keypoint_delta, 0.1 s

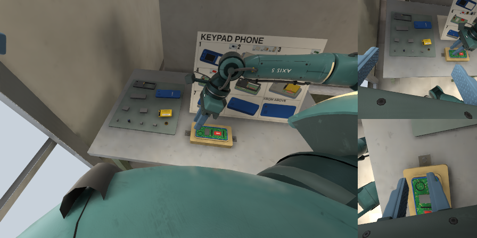R 65 411 305, -33 93 -18, 6 21 98, 28. L -240 67 167, 27 68 68, 94 -3 -35, 110. Base. Head -25 52. Camera 486, 0 79 62, 100 0 0

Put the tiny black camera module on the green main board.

R456502508486498512481491499 L500500500 B500500500
